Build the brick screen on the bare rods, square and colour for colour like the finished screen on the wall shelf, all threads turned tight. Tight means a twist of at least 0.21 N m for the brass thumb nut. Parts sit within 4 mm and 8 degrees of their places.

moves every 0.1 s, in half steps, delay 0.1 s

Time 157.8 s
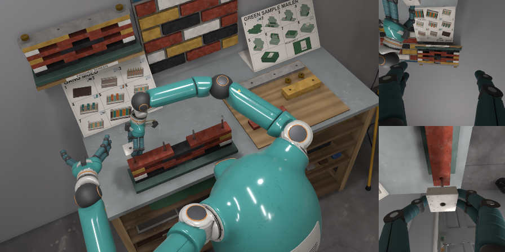C550 R413802477470594484541498409049t500468645i512534646m488534646e503751504 L390743436473525593404500472126t500575645i512426647m488426647e437746315

R500552500
R500566500
R500562500
R499548502e498518506
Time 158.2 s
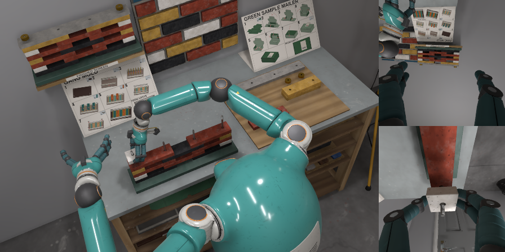C550 R413814476470594484541498409049t500468645i512534646m488534646e503756506 L390743436473525593404500472126t500575645i512426647m488426647e437746315

R500532500
R500520500
R502508501
hold
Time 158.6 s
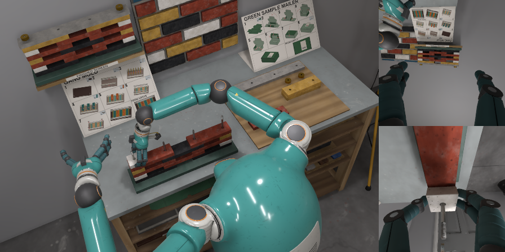C550 R413820477469594484540498409049t500468645i512534646m488534646e502760507 L390743436473525593404500472126t500575645i512426647m488426647e437747315

R500500500
hold
Rt500526492i500478495m500477495
Rt500509498i500492499m500492499
Rt500499500i500501500m500501500
Rt500498500i500502500m500502500
R500496500t500497500i500503500m500503500
R500474500t500497500i500504500m500504500
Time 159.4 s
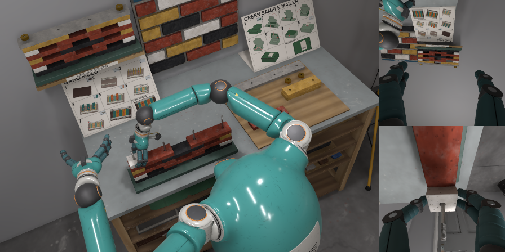C550 R413820477470594484540498409054t500465645i512536646m488536647e503760507 L390743436473525593404500472126t500575645i512426647m488426647e437747315

R502442501t500489500i500509500m500509500
R511410509500502500500t500491500i500507500m500507500
R525398522500506500500m500505500e527442507
R555426550500518500500t500498500e555448539
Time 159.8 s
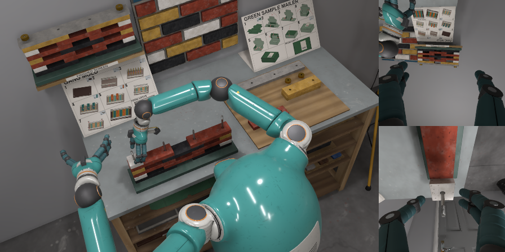C550 R414809477469594484540498408069t500457645i512543647m488543647e504755507 L390743436473525593404500472126t500575645i512426647m488426647e437747315

R582466572500530500500e583462566
R597496588498534499500e598478575
R600496591498536499500
R601498589499536497500
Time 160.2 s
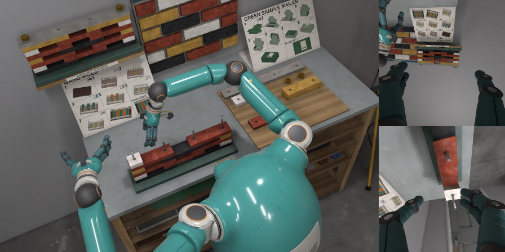C550 R429799492467594491522498403072t500455645i512544646m488544647e520746519 L390743436473525593404500472126t500575645i512426647m488426647e437746315

R600502587501536498500e603488544
R598500586500536500500e607486535
R597500588500536500500e604492527
R598500590499536497500e601498519
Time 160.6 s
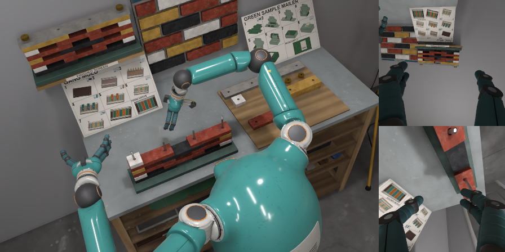C550 R451798511466594501495499400072t500455645i512544646m488544647e544743529 L390743436473525593404500472126t500575645i512426647m488426647e437746315

R599500589499536497500e601500513
R599500589501536498500e600500506
R597502588501536498500
R597498588500536500500
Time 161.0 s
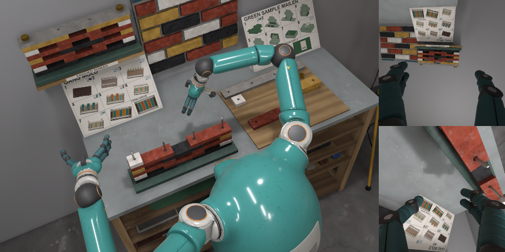C550 R473799531468594510468499405072t500455645i512544646m488544647e566743532 L390743436473525593404500472126t500575645i512426647m488426647e437746315

R597504588500536500500
R595520587500536500500
R592536585501538498500e566512487
R586556578501538498500e556512487
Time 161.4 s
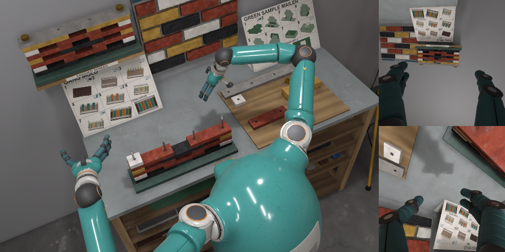C550 R494800550472594518444499417072t500455645i512544646m488544647e584746531 L390743436473525593404500472126t500575645i512426647m488426647e437746315

R578572571500536500500
R574588567500536500500
R568594564500536500500
R565592561500536500500
